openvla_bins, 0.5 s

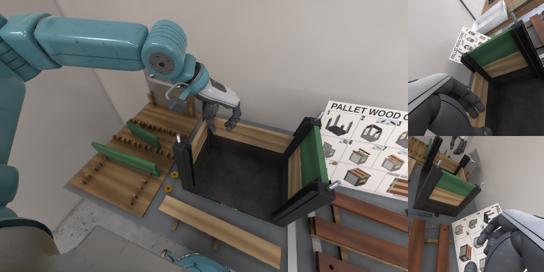R 573 121 187, 0 66 75, -49 -66 57, 19, tips 17 23 106, 17 71 107, 6 44 74. L 46 -26 407, 3 65 76, -97 20 -13, 25, tips 15 -27 125, 23 -66 126, 7 -66 126. Base. Head 20 49. Camera 560, 0 -66 -75

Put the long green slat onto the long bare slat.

128 128 128 128 128 128 53 128 128 128 128 128 128 128 128 128 37 124 161 128 89 85 65 128 128 128 128 128 128 128 128 128 128 128 128 128 128
